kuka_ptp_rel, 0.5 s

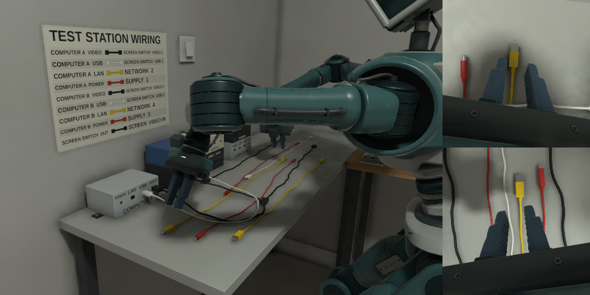R joints 99 38 -113 105 -103 97 -31, 453 -259 79, 7 -50 -87, -99 -14 0, 22. L joints 95 48 -110 104 -111 96 -42, 467 329 70, 7 50 -86, 99 -15 0, 24. Torso joints 326. Base. Camera -28 906 420, 51 -81 -27, -84 -54 1

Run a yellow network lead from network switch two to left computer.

R: PTP_REL {A1 -2.03, A2 3.56, A3 -1.59, A4 -0.45, A5 -1.97, A6 -1.92, A7 1.32}
L: PTP_REL {A1 -1.89, A2 0.21, A3 -0.29, A4 -2.40, A5 0.34, A6 -0.36, A7 2.94}
